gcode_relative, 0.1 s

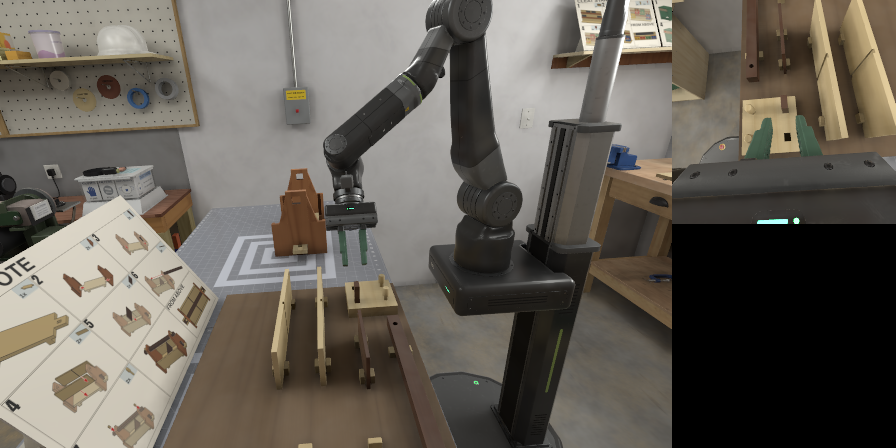R 428 188 104, -1 62 -78, 100 1 0, 29. Base. Camera 479 835 453, -2 -93 -38, -100 4 -5

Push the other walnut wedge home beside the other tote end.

G91 G1 X0.0 Y6.1 Z-0.2 A-0.1 B-0.2 C0.0 S25.9
